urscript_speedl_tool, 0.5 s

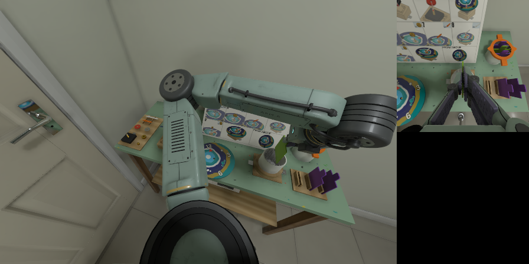R 312 355 288, 18 84 52, 95 0 -32, 2. Base. Camera 561, 0 74 68, 100 0 0

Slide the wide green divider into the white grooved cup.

speedl(in_tool([-0.038, 0.000, 0.061, 0.00, 0.00, 0.00]), a=5)
rq_move(255)
set_base([0.000, 0.000, 0.000])
